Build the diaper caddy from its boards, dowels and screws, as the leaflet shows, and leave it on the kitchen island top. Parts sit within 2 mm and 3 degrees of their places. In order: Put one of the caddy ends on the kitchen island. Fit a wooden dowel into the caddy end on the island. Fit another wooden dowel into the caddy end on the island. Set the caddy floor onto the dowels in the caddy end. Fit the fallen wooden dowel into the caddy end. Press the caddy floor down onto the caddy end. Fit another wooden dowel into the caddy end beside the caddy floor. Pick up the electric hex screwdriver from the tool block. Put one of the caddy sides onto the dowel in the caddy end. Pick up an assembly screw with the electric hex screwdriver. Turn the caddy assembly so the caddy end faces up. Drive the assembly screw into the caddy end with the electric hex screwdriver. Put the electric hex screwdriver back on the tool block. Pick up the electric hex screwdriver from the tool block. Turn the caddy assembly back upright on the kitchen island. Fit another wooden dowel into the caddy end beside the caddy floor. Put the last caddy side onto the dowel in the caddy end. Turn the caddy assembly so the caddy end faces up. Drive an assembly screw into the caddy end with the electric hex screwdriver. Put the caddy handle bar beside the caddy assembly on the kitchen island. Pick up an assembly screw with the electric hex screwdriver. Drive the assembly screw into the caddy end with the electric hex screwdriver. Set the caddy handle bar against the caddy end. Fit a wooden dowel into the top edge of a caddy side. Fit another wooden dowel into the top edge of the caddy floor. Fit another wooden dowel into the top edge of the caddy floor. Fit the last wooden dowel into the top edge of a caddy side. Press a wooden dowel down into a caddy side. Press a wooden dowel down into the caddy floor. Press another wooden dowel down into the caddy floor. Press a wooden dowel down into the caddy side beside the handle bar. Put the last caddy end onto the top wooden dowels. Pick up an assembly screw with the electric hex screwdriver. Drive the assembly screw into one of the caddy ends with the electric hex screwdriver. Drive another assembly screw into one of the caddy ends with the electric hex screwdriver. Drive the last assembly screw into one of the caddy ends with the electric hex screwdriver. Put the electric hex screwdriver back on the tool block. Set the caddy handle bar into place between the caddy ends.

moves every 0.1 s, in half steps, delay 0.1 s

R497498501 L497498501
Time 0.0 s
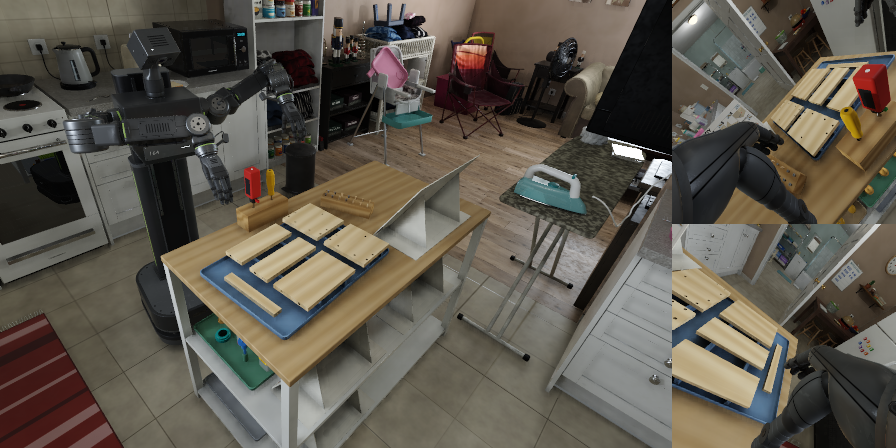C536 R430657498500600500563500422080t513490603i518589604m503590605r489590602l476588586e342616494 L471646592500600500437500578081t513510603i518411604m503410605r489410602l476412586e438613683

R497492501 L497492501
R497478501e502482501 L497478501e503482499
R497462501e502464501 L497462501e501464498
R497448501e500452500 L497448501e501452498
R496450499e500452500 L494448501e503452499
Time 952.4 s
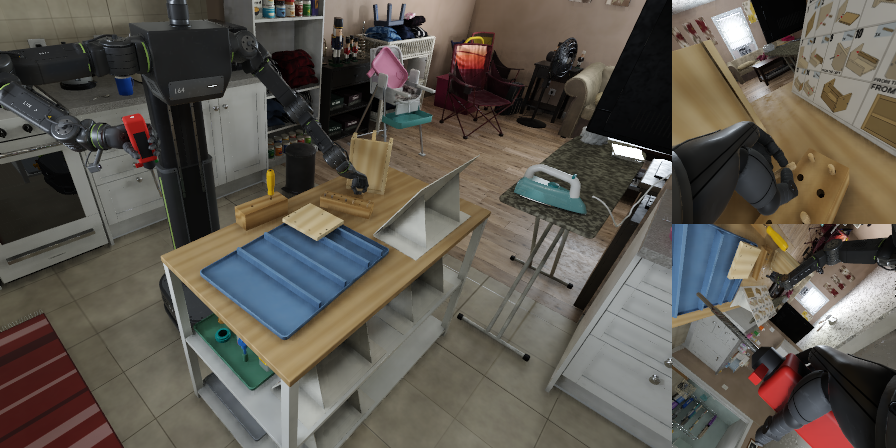C536 R405607457579502439561500579030t512499606i522545600m504538600r488539599l476548590e293580497 L545697579523594475428500431000t515470590i516454592m505463555r491465549l482465544e475634633

L498496496503506499500
L493492485507518500500
L499480480518532498500
L511468484533544494500
L523452499545550487500
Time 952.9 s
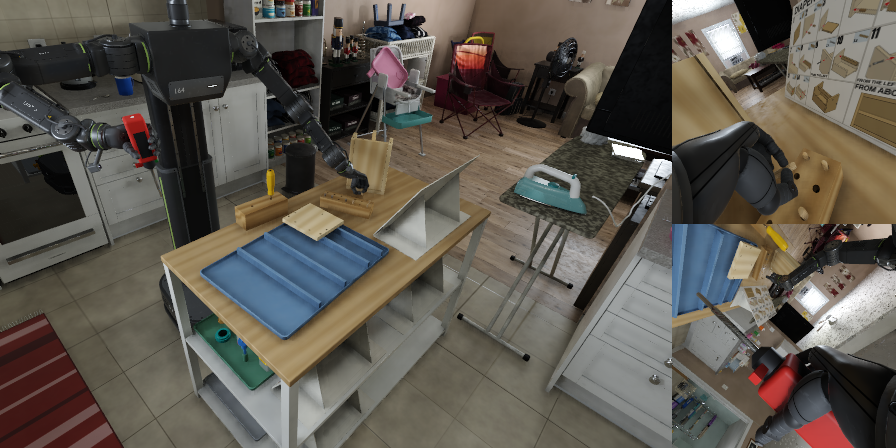C536 R404607457579502439561500579030t512499606i522545600m504538600r488539599l476548590e293580497 L545695576521596481418507443000t515470590i516454592m505464556r491465550l482466545e476633633

L530436520551550482500
L528420541554550479500
L520406555555548477500
L506394558555548477500i501504498
L490386556552546478500t500496498l501500500
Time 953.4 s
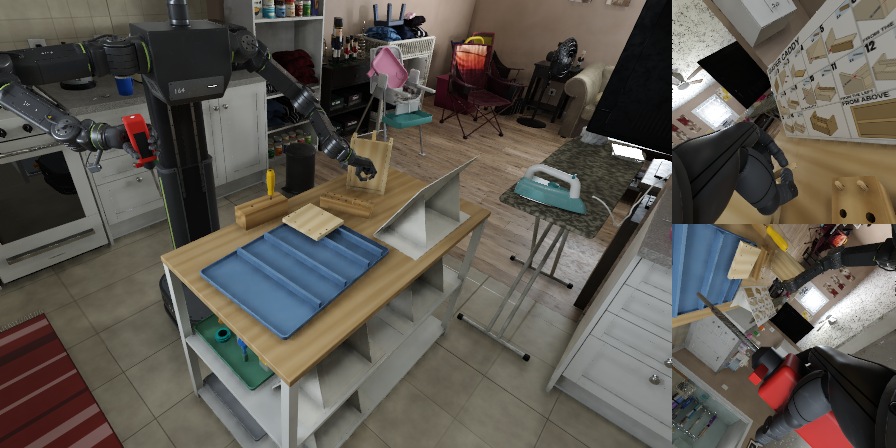C536 R405607457579501439561500579030t512499606i522545600m504538600r488539599l476548590e293580497 L550677584534593509408535485000t515470590i516455592m505464556r491465550l482466545e482624644

L475382551549546478500t500495498i501505497m500499499
L463380543548546480500r500500499l501499499e518408583
L453380536547546481500m500499498e515400576
L447382534547544481500e508400569
L446392536549540483500r500500499e489426568
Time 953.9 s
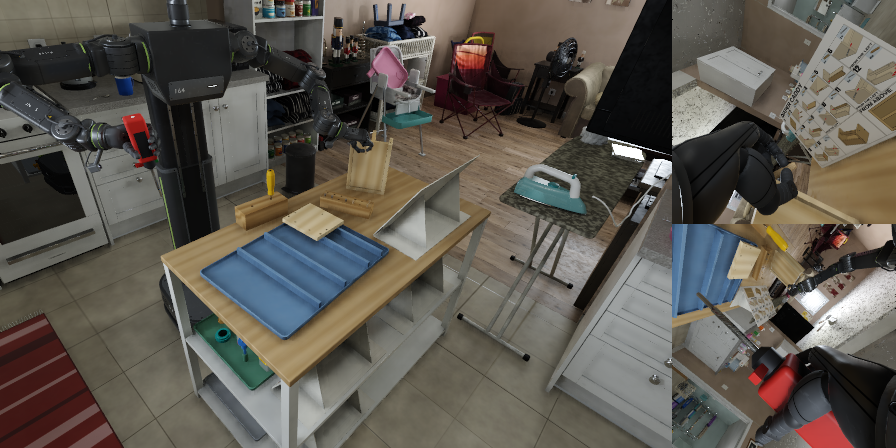C536 R405607457579501439561500579030t512499606i522545600m504538600r488539599l476548590e293580497 L543651594555580526417547531000t514470590i516455592m505462555r491465549l482465544e486604661

L453404543549532483500e474454565
L461420553550526484500e468464560
L477456572553516490500e472460551
L493496590559506499500e478458543
L502544599556496510500e483476527
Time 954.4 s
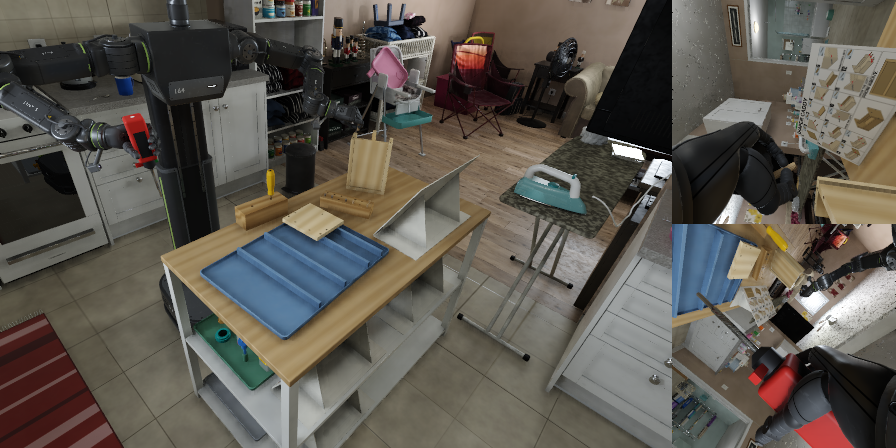C536 R404607457579501439561500579030t512499606i522545600m504538600r488539599l476548590e293580497 L537637606567561541430535562000t514470591i516455592m505462554r492465549l482465544e481593674

L503574594554490518500
L498578584546490517500e482526512
L492562572542492517500e469548517
L487536557534496511500e458556522
L488512545525496505500t501496498e452558523
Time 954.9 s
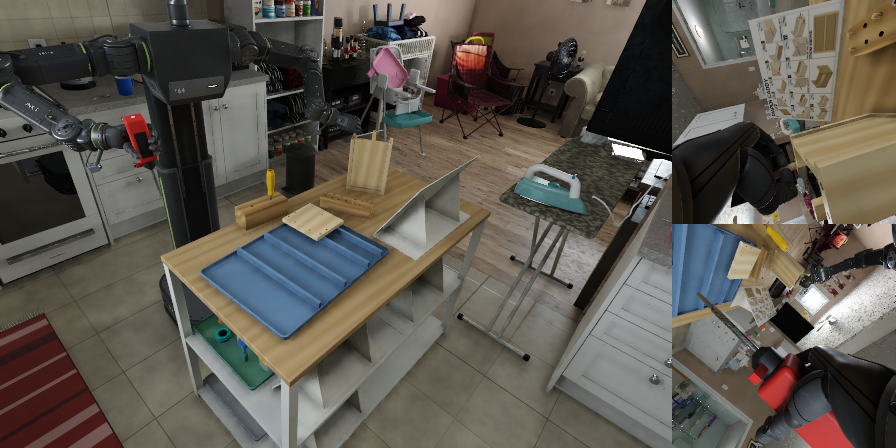C536 R405607457579502439561500579030t512499606i522545600m504538600r488539599l476548590e293580497 L536650623558550564424505565000t514470591i516455592m505462554r492465549l482465544e475598678

L491498530516498501500e464538517
hold
hold
Lt500497499i500503498m500500501
L499500502i501503498m500501502r500500501l500501501
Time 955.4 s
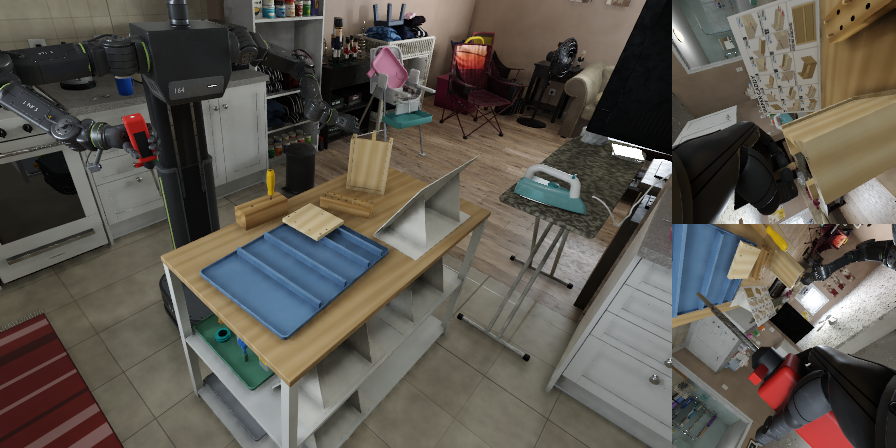C536 R405607457579502439561500579030t512499606i522545600m504538600r488539599l476548590e293580497 L535650627558546568424499565000t515470591i516455592m505462554r492465549l482465544e471603680

hold
Lr500501502
hold
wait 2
L497500501
hold
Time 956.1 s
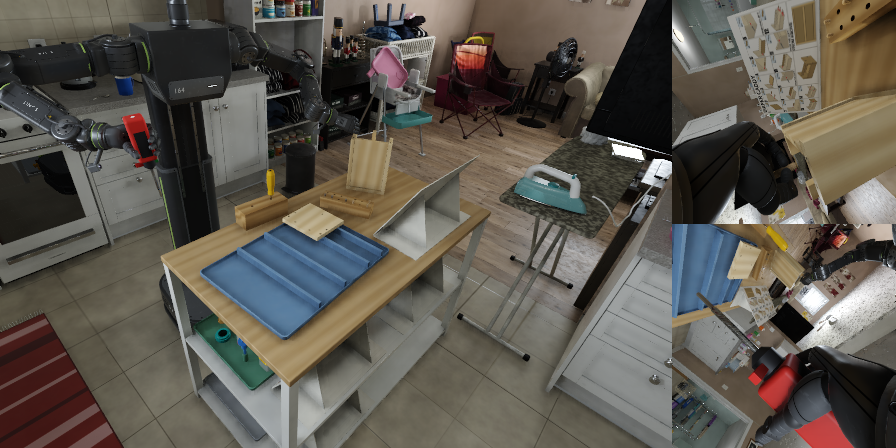C536 R405607457579502439561500579030t512499606i522545600m504538600r488539599l476548590e293580497 L535650627558546568424499565000t515470591i516455592m506463556r492466551l482466545e471603680

hold
hold
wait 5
L498498503501504496500e492506504
L498500503500508493500e482514509
L497500505502514487500e468524514
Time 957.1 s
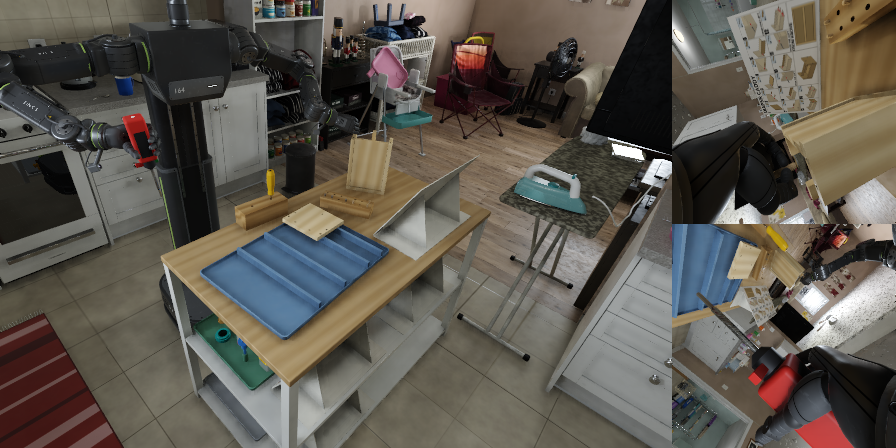C536 R405607457579502439561500579030t512499606i522545600m504538600r488539599l476548590e293580497 L535650627559545567425500566000t515470591i516455592m506463556r492466551l482466545e470604681

L497498505503516482500e460530516
L497500505504518481500e453534519
L497500505502520480500e450534516
L497504505504520481500e448534515
L497508505504520481500
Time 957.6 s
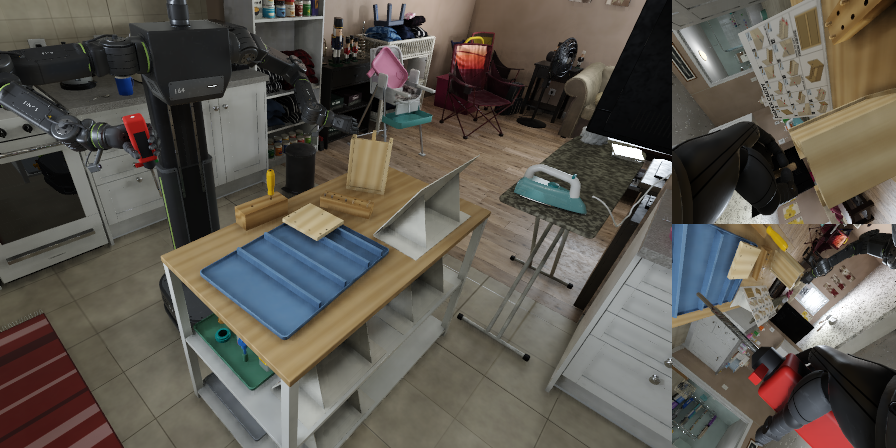C536 R405607457579502439561500579030t512499606i522545600m504538600r488539599l476548590e293580497 L535650627572536560434508575000t514470591i516455592m506463556r492466551l482466545e460610684

L498512503503518482500t501496498i500504498
L498512503501514484500
L498510503501510488500t501497499
L498508503500508493500i501503498m500500501l500500501
hold
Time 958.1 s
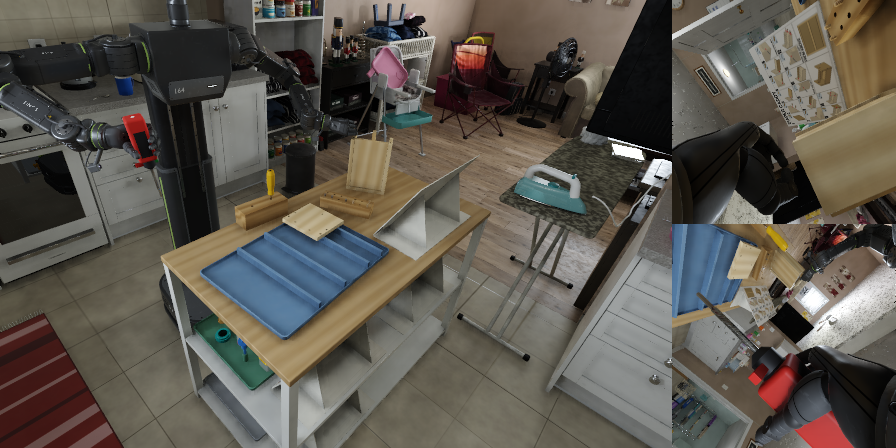C536 R405607457579502439561500579030t512499606i522545600m504538600r488539599l476548590e293580497 L535652627581526552444514582000t515470591i516455592m506463556r492466551l482466545e456613685

hold
hold
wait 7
L499500502
L497502501
hold
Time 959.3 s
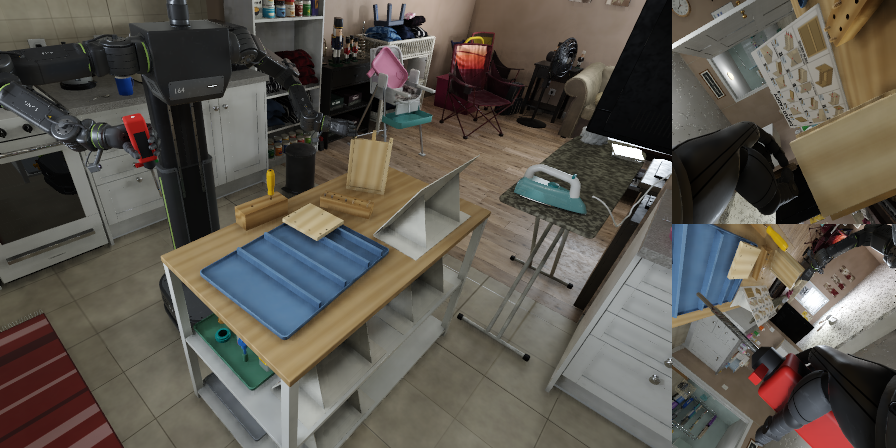C536 R405607457579502439561500579030t512499606i522545600m504538600r488539599l476548590e293580497 L535652627583525550445514582000t515470591i516455592m506463557r492466551l482466546e455613686

L499504502
hold
L499504502
L499504502
hold
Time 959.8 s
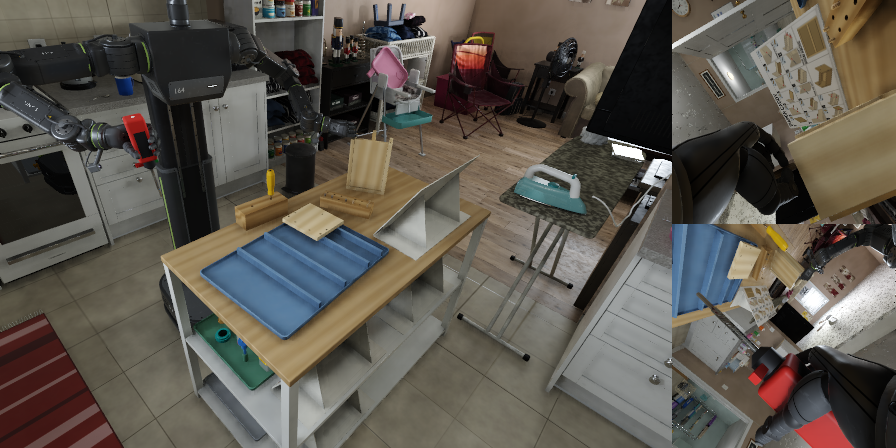C536 R405607457579502439561500579030t512499606i522545600m504538600r488539599l476548590e293580497 L535653627582525551445514582000t515470591i516455592m506463557r492466551l482466546e455613685

L498502503
L498502503
hold
hold
hold
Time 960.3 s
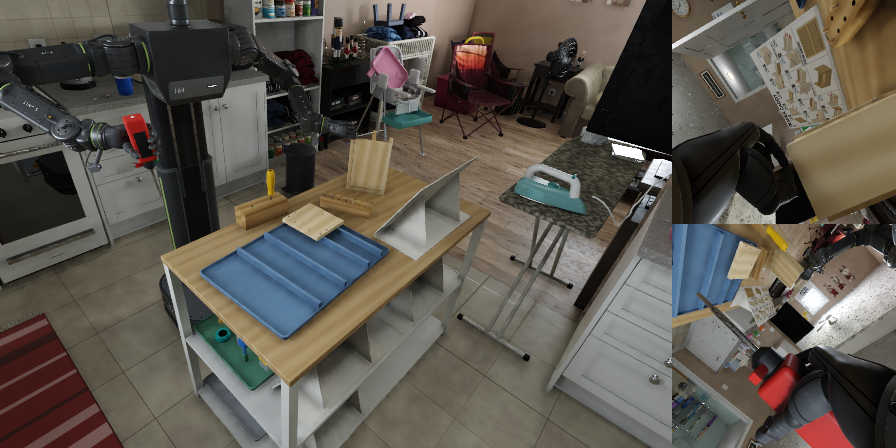C536 R404607457579502439561500579030t512499606i522545600m504538600r488539599l476548590e293580497 L535654627583525550445514582000t515470591i516454592m506463557r492466551l482466546e455614685

L501502503
L501504503
L499506502
L499506502
hold
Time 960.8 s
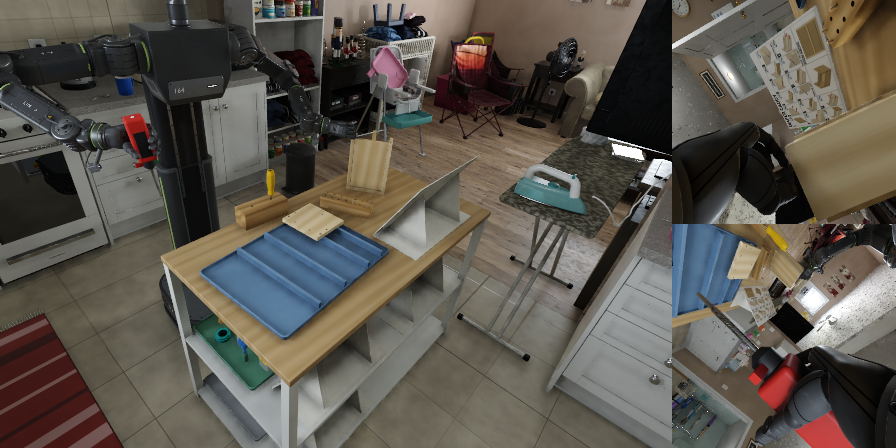C536 R404607457579502439561500579030t512499606i522545600m504538600r488539599l476548590e293580497 L535654627583525550445514582000t515470591i516454592m506463557r492466551l482466546e455614685

Lt501496498i500504498
Li500503499m500500499
hold
hold
L501500503m500500501
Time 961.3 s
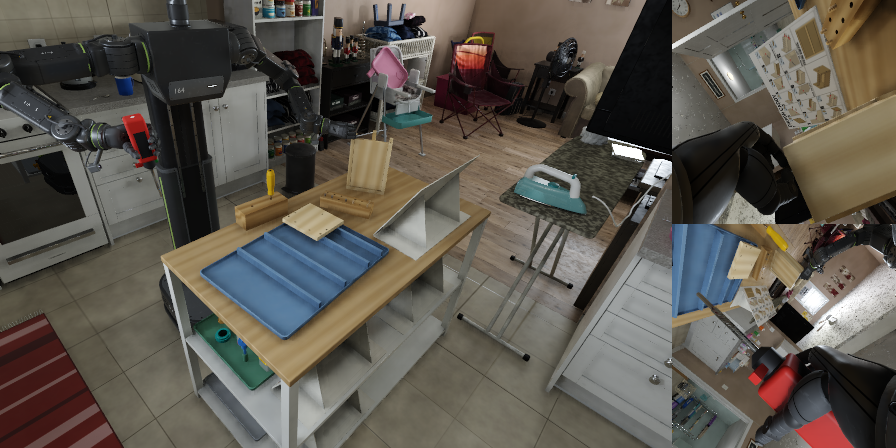C536 R405607457579502439561500579030t512499606i522545600m504538600r488539599l476548590e293580497 L535655627582525551445514582000t515470591i516454592m506463556r492466551l482466546e455614685

hold
L503500502
hold
L501500503
hold
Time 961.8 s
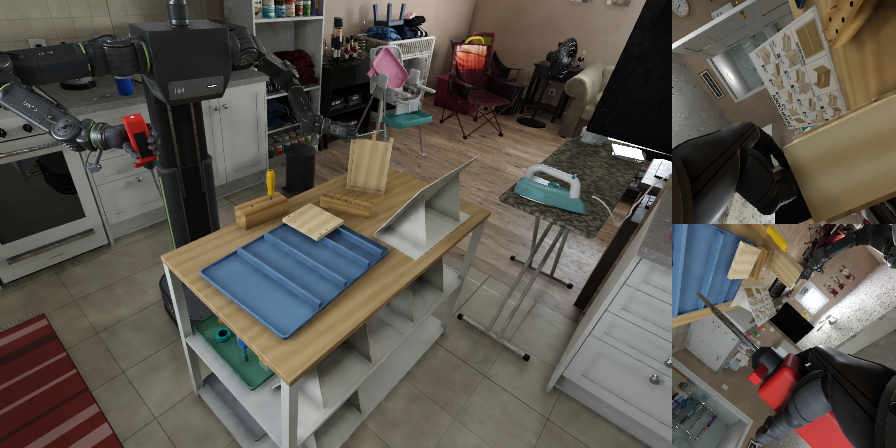C536 R404607457579502439561500579030t512499606i522545600m504538600r488539599l476548590e293580497 L536655627582525551445514582000t515470591i516454592m506463557r492466551l482466546e455614685

hold
Lt500498499i500502499
Lt499500500i500501500
Lt500501500i500499500
Lt500502500i500498500
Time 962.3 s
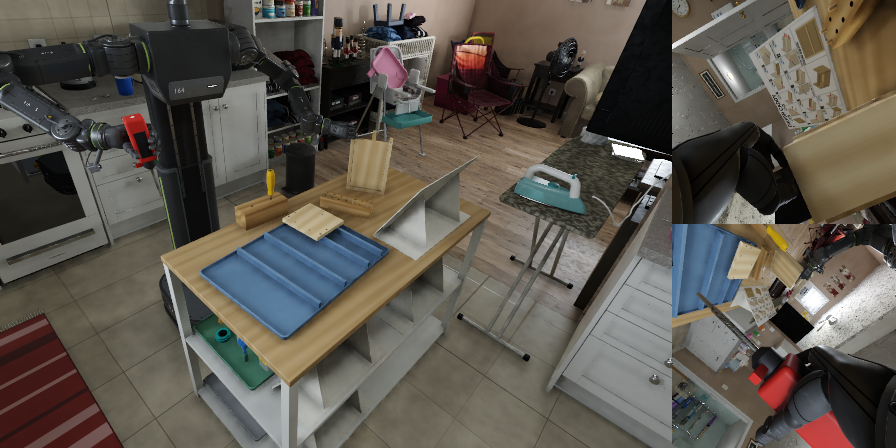C536 R405607457579502439561500579030t512499606i522545600m504538600r488539599l476548590e293580497 L535655627582525550445514582000t514470591i515454593m506463557r492466551l482466546e455614685

Lt501503500i500497500
Lt500504500i499495500
Lt500509501i499490499m500500502r500500502l500500501
Lt500510501i499492499m500500504r500501503l501501502
Lt500506500r500501504l501501503
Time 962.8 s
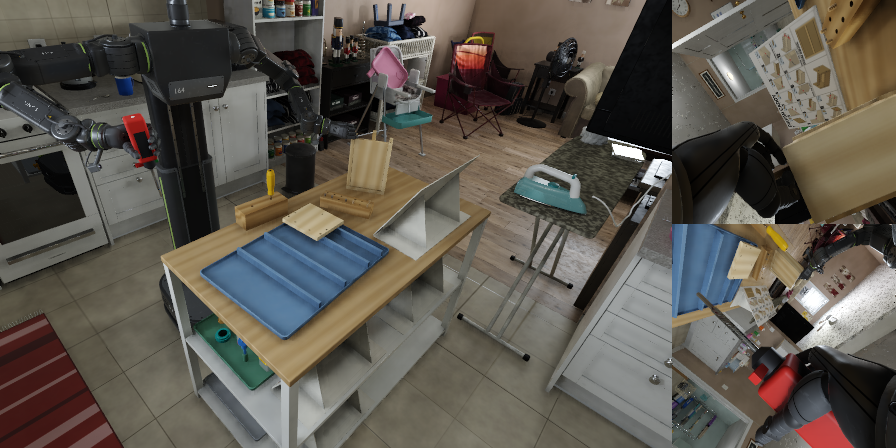C536 R405607457579502439561500579030t512499606i522545600m504538600r488539599l476548590e293580497 L535655627582525551445514582009t514477591i515446592m506463558r492466552l482466546e455614685

Lt500502499m500500503r500501502
Lr500500502
Lt500499499l500500501
Lt500498500
hold
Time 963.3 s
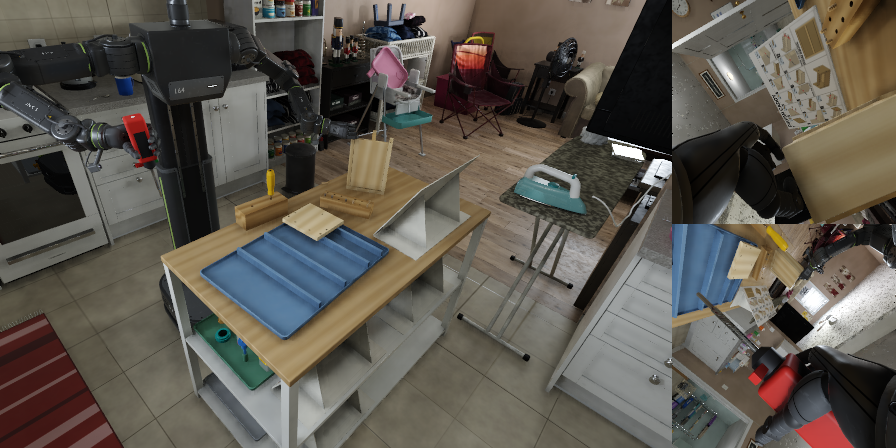C536 R405607457579502439561500579030t512499606i522545600m504538600r488539599l476548590e293580497 L536655627582525551445514582014t514480590i514443592m506464562r492467555l482467549e455614685

hold
Lt500499500
hold
hold
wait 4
L481486492
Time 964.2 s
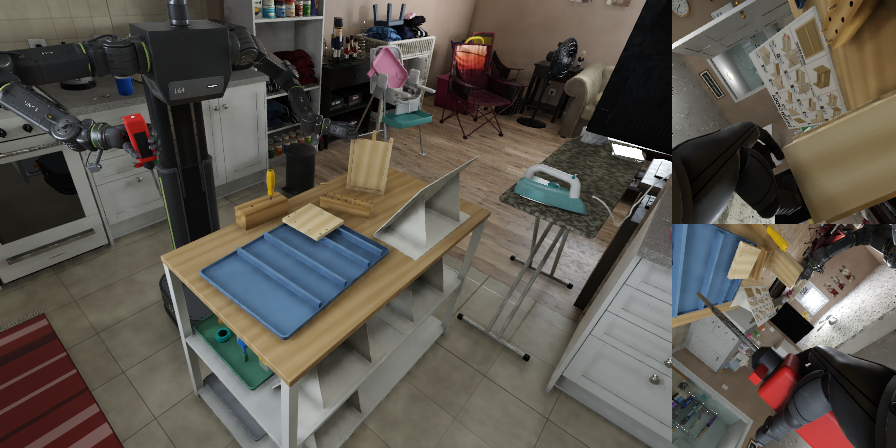C536 R405607457579502439561500579030t512499606i522545600m504538600r488539599l476548590e293580497 L535655627582525551445514582012t514478590i514443592m506464562r492466555l482467550e455614685

L465470481
L458442473499496504500
L469424474495492511500e493502503
L507440490488484528500e512500494
L550470508478478546500
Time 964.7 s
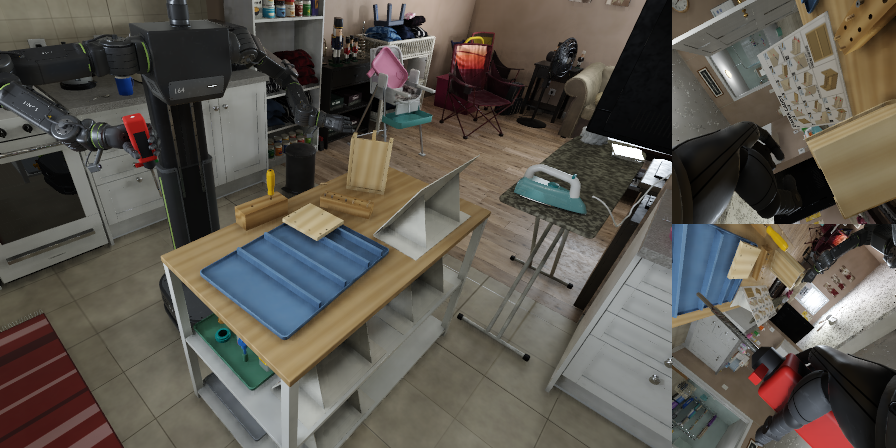C536 R404607457579502439561500579030t512499606i522545600m504538600r488539599l476548590e293580497 L530645622578532553441512580012t514478590i514443592m506463562r492466555l482467550e454614685

L579492523470476557500
L589500530464478563500
L587498536458482564500
L585494539456488564500
L583494545456490564500
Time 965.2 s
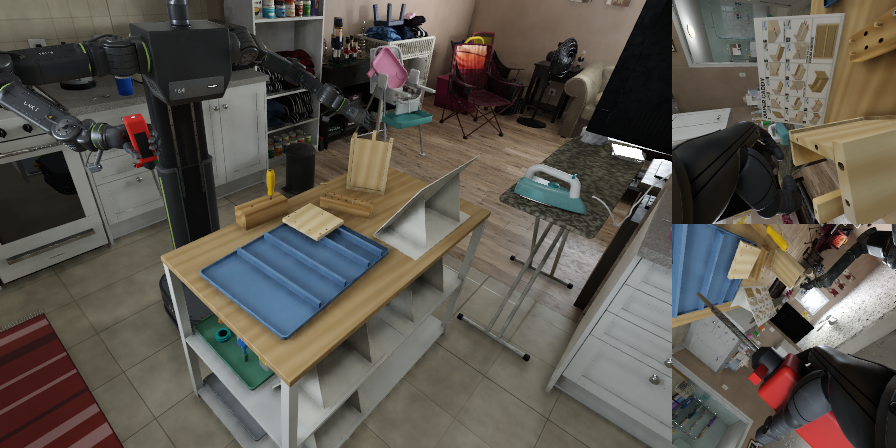C536 R405607457579502439561500579030t512499606i522545600m504538600r488539599l476548590e293580497 L547646628546574550427500568012t514478590i514443592m506464562r492466555l482467550e465607682

L581496549454494566500
L577494551451494561500
L570488546447496556500
L555476533447498541500
L539466517450502526500
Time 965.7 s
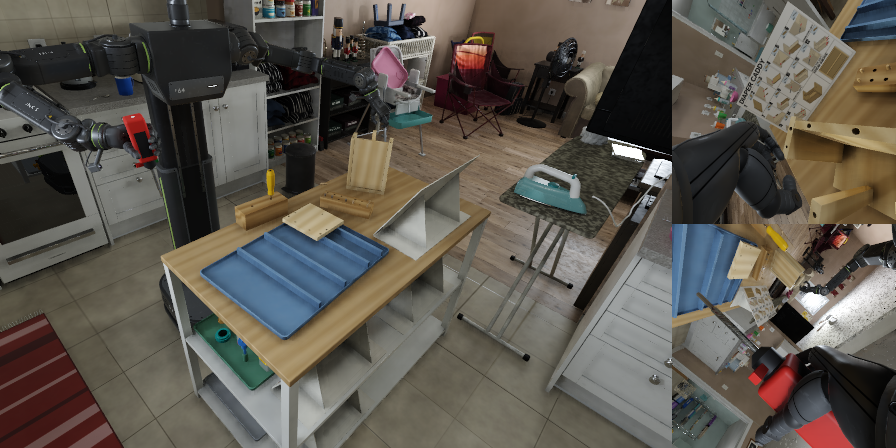C536 R405607457579502439561500579030t512499606i522545600m504538600r488539599l476548590e293580497 L562645637506598520427491567012t514478590i514443592m506464562r492466555l482467550e477595677

L522466503462502513500
L509472497472502505500
L503484495484502501500
L499492497
hold
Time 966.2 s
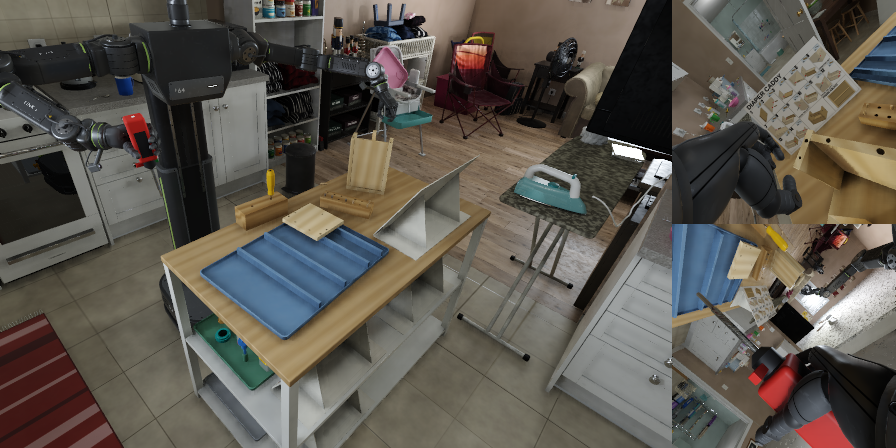C536 R405607457579502439561500579030t512499606i522545600m504538600r488539599l476548590e293580497 L565640636500600500428500570012t514478590i514443592m506464562r492466555l482467550e480594675

hold
hold
hold
hold
L496498502
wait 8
B499502499
B497510497
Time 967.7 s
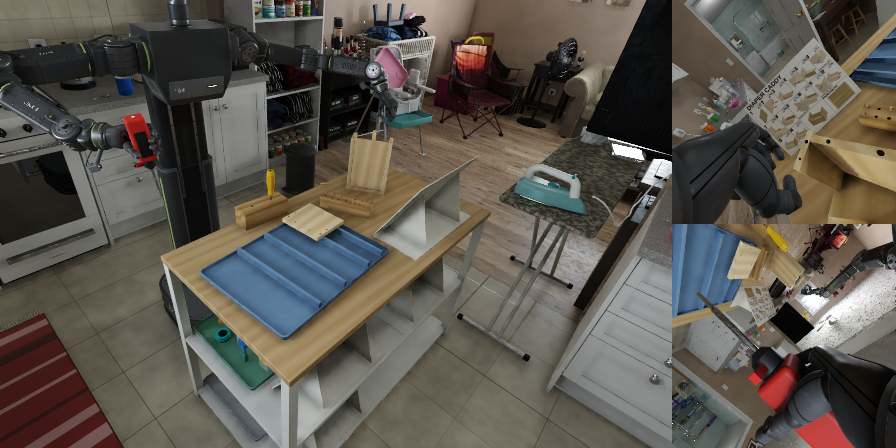C536 R405607457579502439561500579030t512499606i522545600m504538600r488539599l476548590e293580498 L565640636500600500428500570012t514478590i514443592m506464562r492466555l482467550e480594675

B494521493
L500502507 B491533489
B488543485
B486551482
B484557480
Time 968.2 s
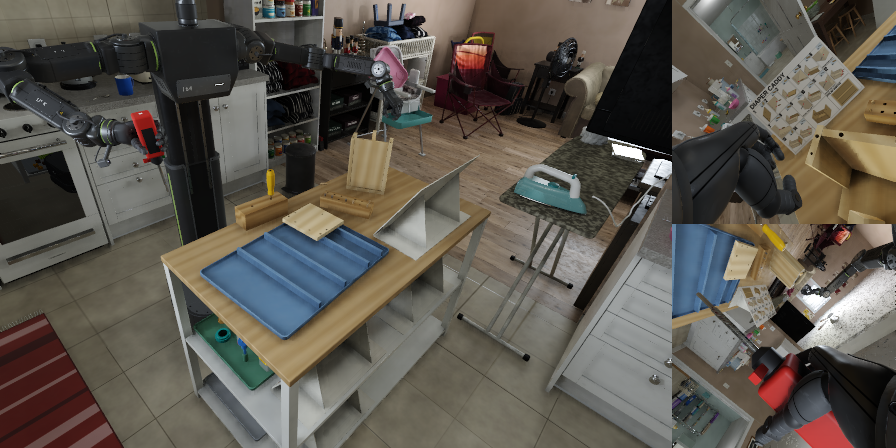C536 R407607469577502436564500577030t512499606i522545600m504538600r488539599l476548590e299580517 L574640642500600500431500572012t514478590i514443592m506464562r492466555l482467550e492595686

B483560480
B483559480
B485556480
B486552482
B488545485
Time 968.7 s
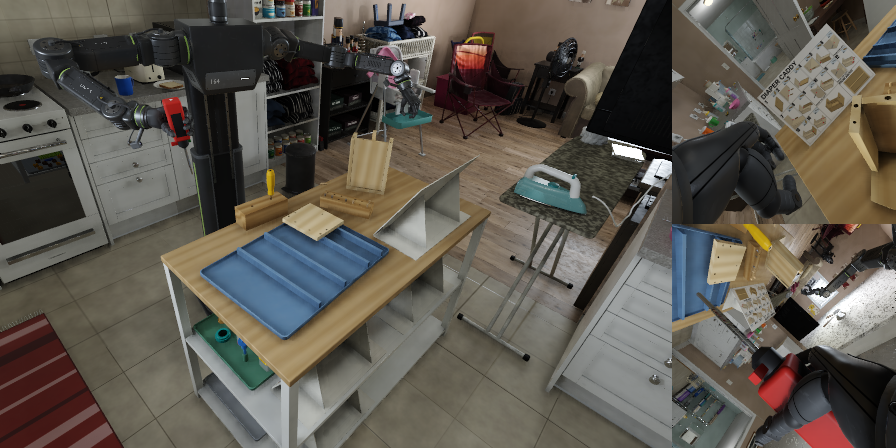C536 R415606494572501431569500572030t512499606i522545600m504538600r488539599l476548590e310580548 L594640654500600500436500577012t514478590i514443592m506464562r492466555l482467550e515594703

B490534488
B493523492
B497511496
hold
hold
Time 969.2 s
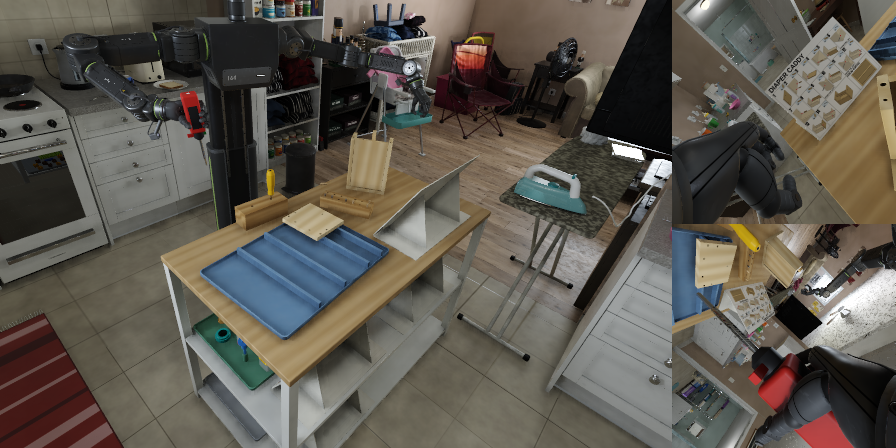C536 R419606505570501429572500570030t512499606i522545600m504538600r488539599l476548590e314580560 L604640659500600500439500579012t514478590i514443592m506464562r492466555l482467550e523594709

hold
hold
hold
hold
hold
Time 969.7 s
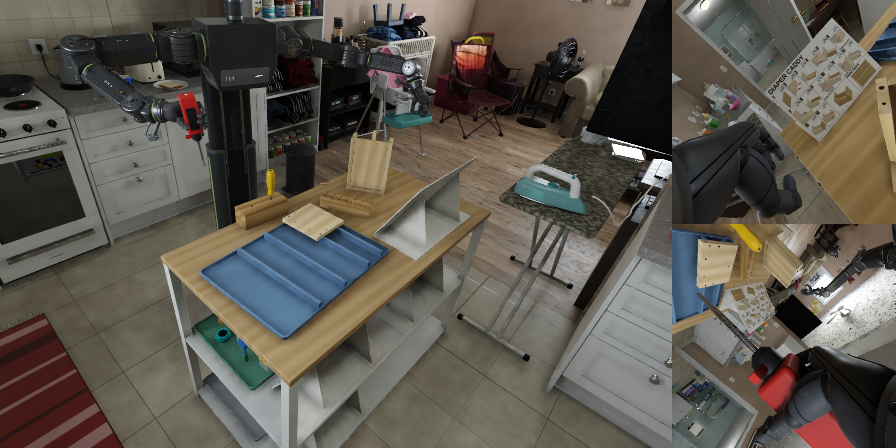C536 R419607504570502429571500570030t512499606i522545600m504538600r488539599l476548590e314580560 L603640658500600500439500579012t514478590i514443592m506464562r492466555l482467550e523595709

hold
L487518505499498504500t500499500i500502500
L475542515495496511500
L457572526485492519500t501496499i501504499m500500498r500500498l500499498
L442588531475490526500t500499500i500501500m500500501r500499500l500500501
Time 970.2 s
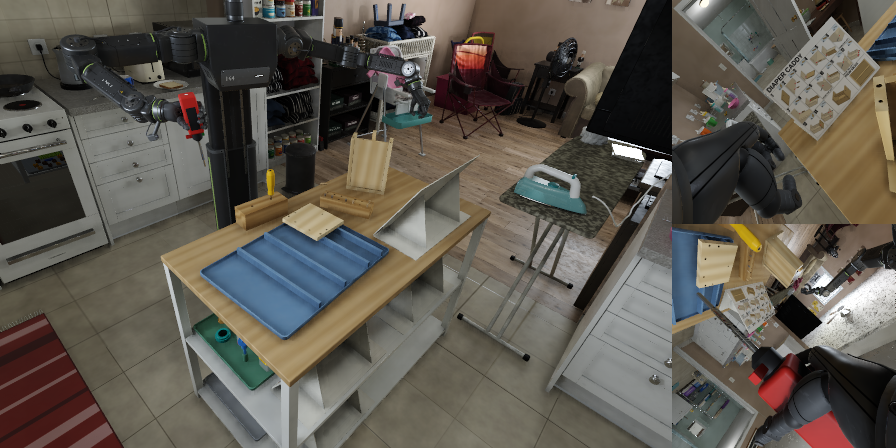C536 R419607504570502429571500570030t512499606i522545600m504538600r488539599l476548590e314580560 L601644659496600498438499578011t514477590i514445592m506464562r492466555l482467550e521599710

L424596525469496524500t500497499i500503499m500500499r500500499l501500500
L409594515467504519500t500500501i500499501m500500501r500500501l500500501
L398588507469512510500t500499500i500502500e423582527
L391580507470516501500t500501501i500499501e413576527
L385570508471518497500e403572528
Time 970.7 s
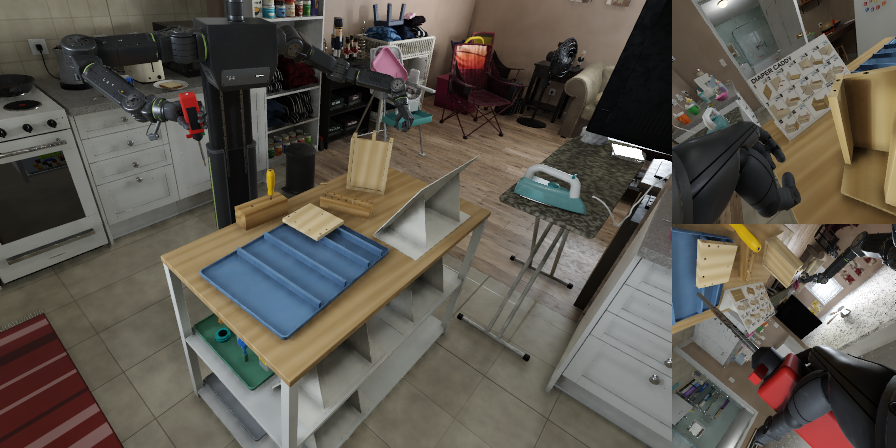C536 R419607504570502429571500570030t512499606i522545600m504538600r488539599l476548590e314580559 L583664662482596477438507578007t514475590i515447592m506464562r492466555l482467550e507617716

L379560509471520492500i500499500e394568524
L375552508472518491500e388560522
L371544508475516490500
L370540502480512494500
L369538497482510497500
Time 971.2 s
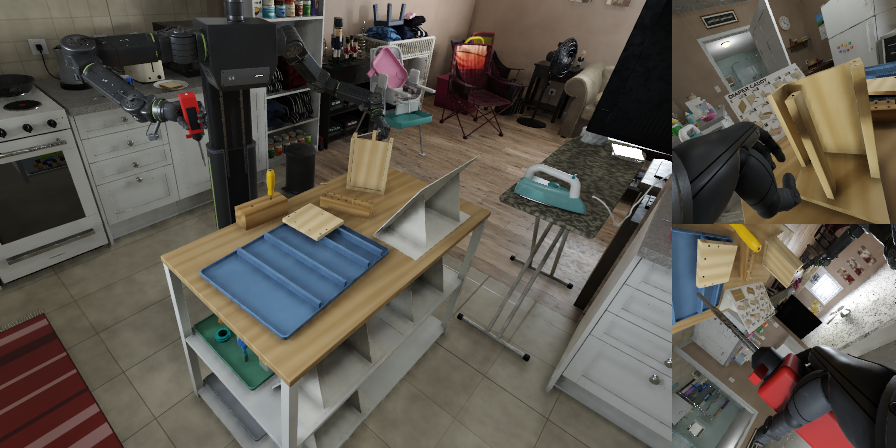C536 R419607504570502429571500570030t512499606i522545600m504538600r488539599l476548590e314580559 L557676663484591461449526582008t514476591i515446592m506464562r492466555l482467550e483629721

L371538489486508503500
L374540481490508508500
L380544470494510513500
L385546459496514517500
L391550447499518519500e466508493
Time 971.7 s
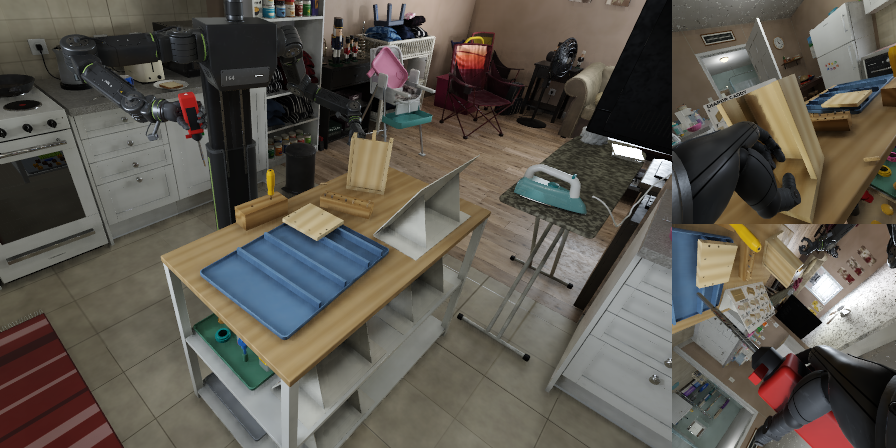C536 R418607504570502429571500570030t512499606i522545600m504538600r488539599l476548590e314580559 L530685659479587455453531583008t514476591i515446592m506464562r492466555l482467550e463633721

L398554437502522521500
L409560427508528520500
L422562417512534518500
L448568403523542513500
L473570399531546507500
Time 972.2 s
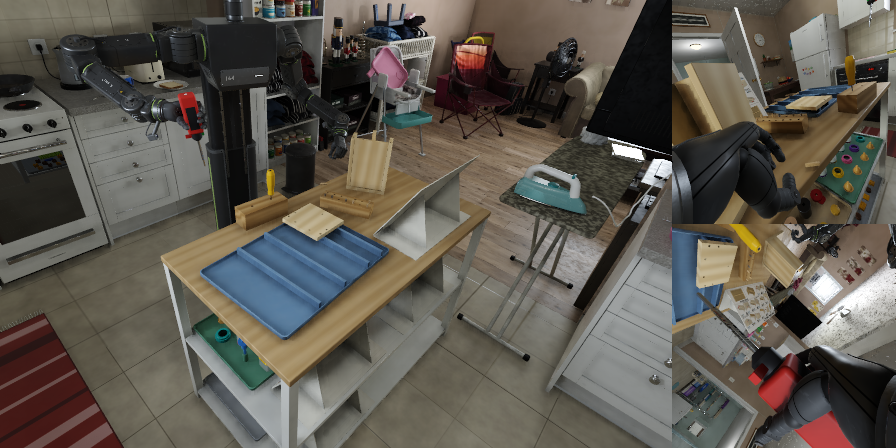C536 R418607504570502429571500570030t512499606i522545600m504538600r488539599l476548590e314580559 L509697645459584465466522592008t514476591i515446592m506464562r492466555l482467550e466637716

L497562406536544498500
L510548422533536494500
L506528446523524492500
L495514465512514494500
L489504485504508498500
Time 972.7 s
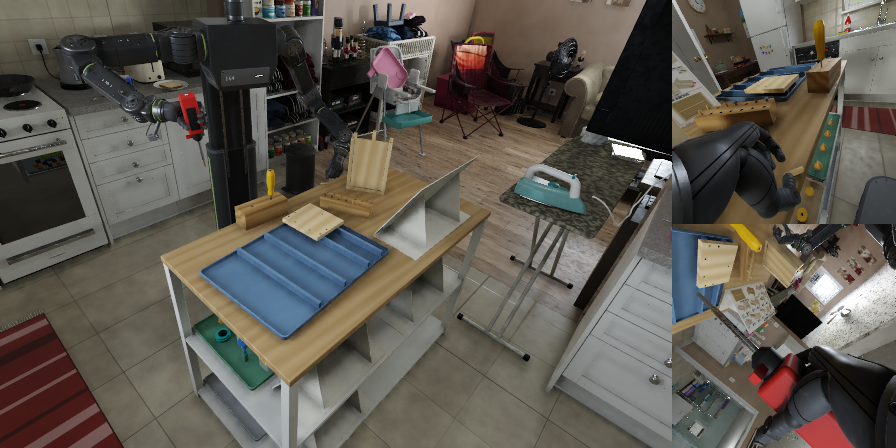C536 R419607503570502429571500570030t512499606i522545600m504538600r488539599l476548590e314580559 L507709628454589496492501600008t514476591i515446592m506464562r492466555l482467550e482642703

hold
hold
L502500501
hold
hold
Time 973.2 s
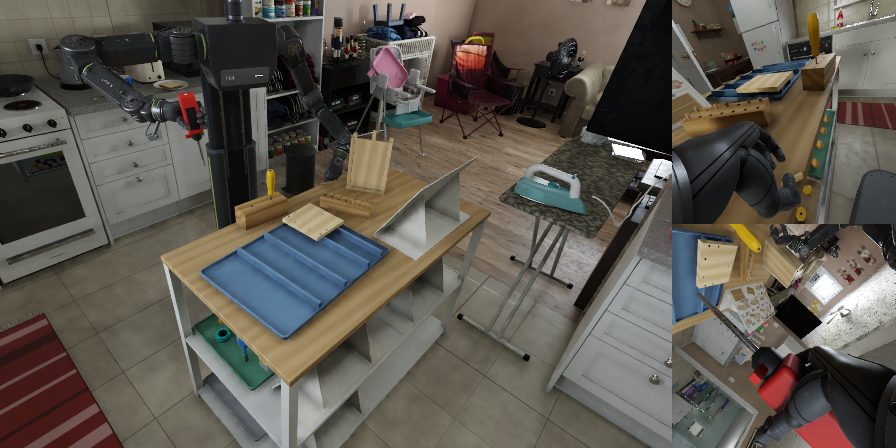C536 R418607504570502429571500570030t512499606i522545600m504538600r488539599l476548590e314580559 L506709626455589498495500600008t514476591i515446592m506464562r492466555l482467550e483643703

hold
hold
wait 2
L503500502
hold
hold
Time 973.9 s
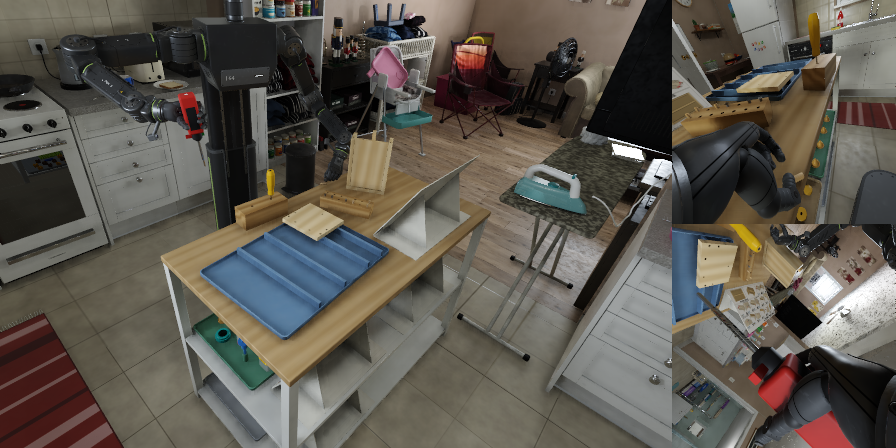C536 R419607504570502429571500570030t512499606i522545600m504538600r488539599l476548590e314580559 L507709626455589498495500600008t514476591i515446592m506464562r492466555l482467550e483643702

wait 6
L501506503
L501512503
L501520503
L501522503
L502522504
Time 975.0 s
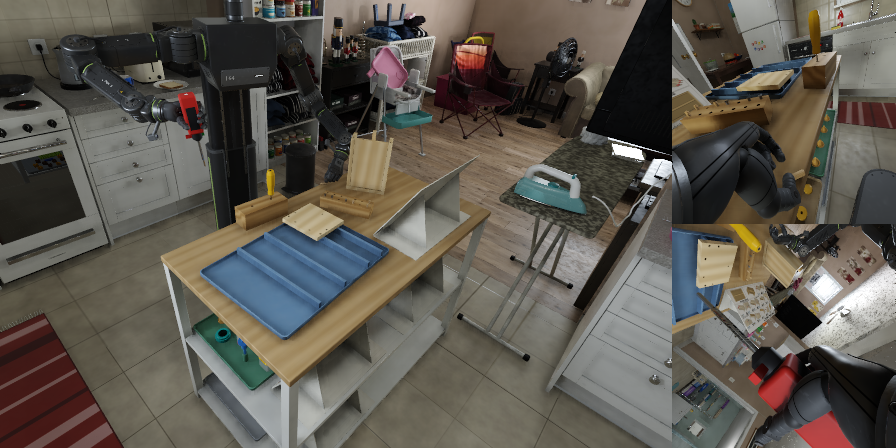C536 R418607504570502429571500570030t512499606i522545600m504538600r488539599l476548590e314580559 L507711627455589497494500600008t514476591i515446592m506464562r492466555l482467550e483643701

L501520503
L502516501
hold
L501504503
hold
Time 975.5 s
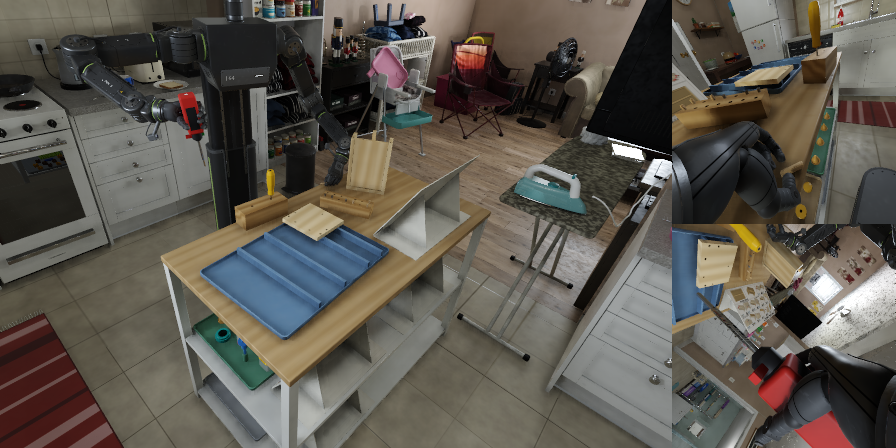C536 R419607504570502429571500570030t512499606i522545600m504538600r488539599l476548590e314580559 L507715627454589497494500600008t514476591i515446592m506464562r492466555l482467550e483644699

hold
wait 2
L501504503
L501506503
L499508502
L499508502
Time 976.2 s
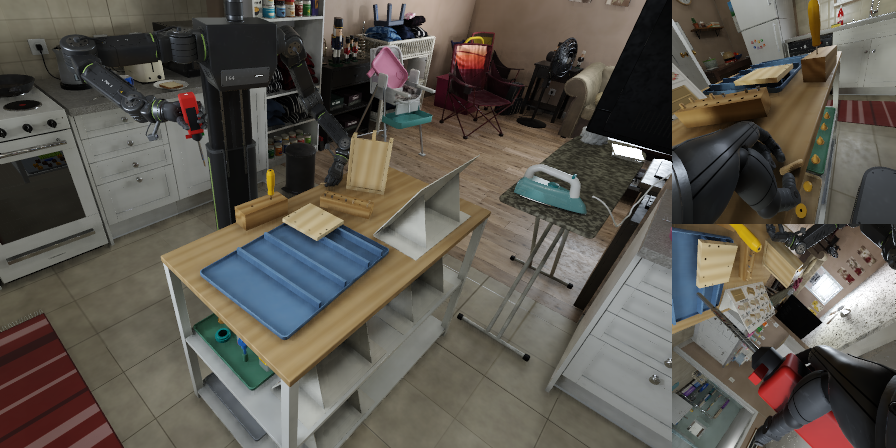C536 R418607504570502429571500570030t512499606i522545600m504538600r488539599l476548590e314580559 L507716627455589497495500600008t515476591i515446592m506464562r492466555l482467550e483644699

L501500503
hold
hold
hold
hold
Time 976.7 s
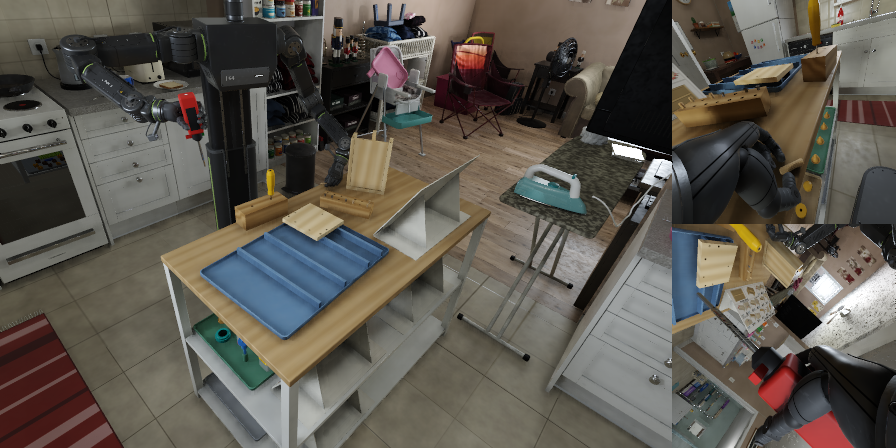C536 R419607504570502429571500570030t512499606i522545600m504538600r488539599l476548590e314580559 L507716627455589498494500600008t515475591i515446591m506464562r492466555l482467550e483644699

hold
Lt499499500
Lt500495500i501505500
hold
Li500505500
Li500505500
Li500505500
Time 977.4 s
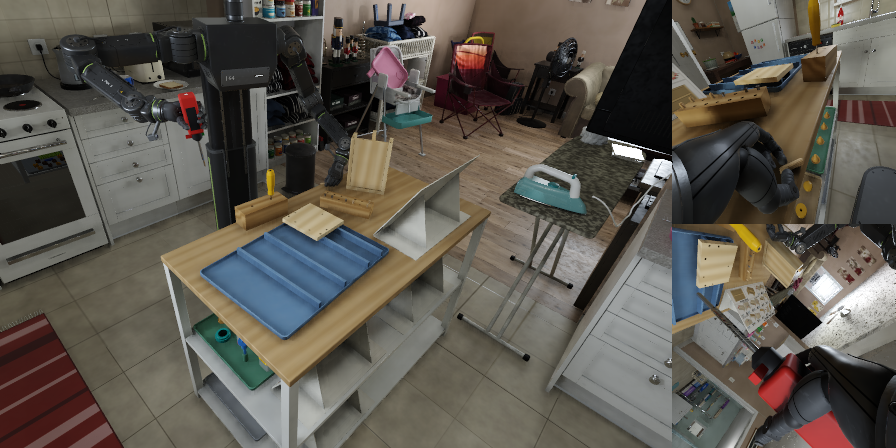C536 R419607504570502429571500570030t512499606i522545600m504538600r488539599l476548590e314580559 L507716627455589498494500600001t515471591i515451592m506464562r492466555l482467550e483644699

L499498502t500498500i501505500
L499500502t500501500i500501500
Lt500498498i500502498m500500499r500500499
L499502502t500497498i500502498m500500497r500500497l501500498
L499502502t500495498i501504498
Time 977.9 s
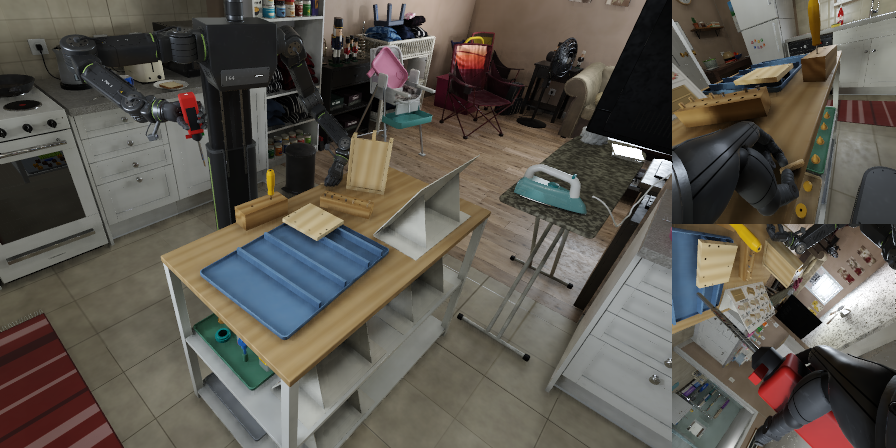C536 R418607504570502429571500570030t512499606i522545600m504538600r488539599l476548590e314580559 L507716627455589498494500600000t515470590i516454591m506463561r492466554l482467549e483644699

L499502502m500500497
L499502502m500500497r500500498l500500498
Lr500500498
Lm500500497r500500498l500500498
Lr500500498l500500498
Lm500500498r500499498
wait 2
